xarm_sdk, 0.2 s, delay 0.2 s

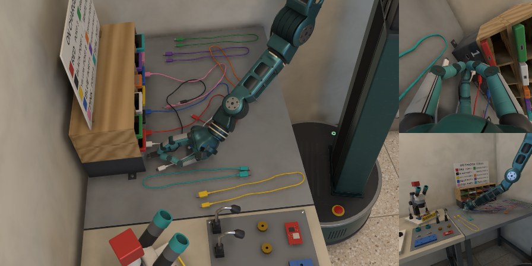R 511 374 48, 94 22 -26, 32 -82 48, 2, tips 0 -9 152, 8 5 154, -8 5 154. Base. Camera 245 1081 1058, 13 -61 -78, -99 -14 -6
arm.set_servo_cartesian([510.7, 373.6, 47.5, 118.3, -57.0, 79.0])
arm.set_gripper_position(10)
arm.move_thumb(0.0, -8.7, 152.3)
arm.move_index(8.5, 4.9, 153.5)
arm.move_middle(-7.8, 4.5, 153.8)
base.move(0.0, 0.0, 0.0)

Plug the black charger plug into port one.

arm.set_servo_cartesian([509.8, 372.9, 51.1, 125.9, -54.5, 72.7])
arm.set_gripper_position(0)
arm.move_thumb(0.0, -6.9, 151.4)
arm.move_index(3.9, 1.9, 151.1)
arm.move_middle(-2.3, 0.8, 150.8)
